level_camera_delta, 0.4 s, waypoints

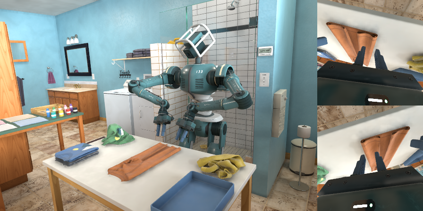R -14 466 1335, -19 83 -52, 81 -17 -56, 28. L 102 468 1237, -46 84 -30, 69 13 -71, 28. Base. Camera 1382, -1 20 98, 100 5 0

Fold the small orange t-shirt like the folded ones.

R499529501500500500500 L499528502500500500500 B500500500
